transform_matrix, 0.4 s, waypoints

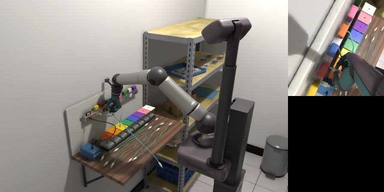R 708 54 1067, 23 68 -70, -2 -71 -70, 0, tips 16 36 106, 18 56 109, 6 46 62, -10 44 55, -22 42 51. Base. Camera -328 1153 1854, 51 -76 -41, -83 -56 0
matrix: 0.972 -0.023 0.234 0.708 -0.180 -0.711 0.680 0.054 0.151 -0.703 -0.695 1.067; gripper: 0.000; thumb: 0.016 0.036 0.106; index: 0.018 0.056 0.109; middle: 0.006 0.046 0.062; ring: -0.010 0.044 0.055; little: -0.022 0.042 0.051
base: 0.000 0.000 0.000

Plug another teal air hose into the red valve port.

matrix: 0.973 -0.022 0.230 0.716 -0.177 -0.711 0.680 0.053 0.149 -0.703 -0.696 1.068; gripper: 0.001; thumb: 0.018 0.044 0.102; index: 0.020 0.047 0.104; middle: 0.006 0.045 0.063
base: 0.000 0.001 0.000
